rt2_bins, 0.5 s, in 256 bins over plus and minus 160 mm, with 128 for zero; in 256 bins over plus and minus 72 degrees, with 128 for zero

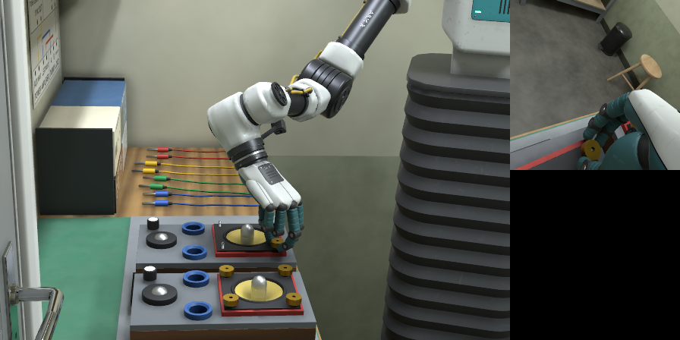R 530 -331 131, 0 0 -100, 49 87 0, 18, tips 16 29 124, 24 62 125, 6 62 125, -10 40 66, -21 39 60. Base. Camera 1743 -95 697, -92 -21 -34, -24 97 4

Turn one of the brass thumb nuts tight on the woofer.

0 128 127 128 128 129 91 253 129 139 124 128 121 127 128 122 126 128 128 124 128 128 124 128 128 128
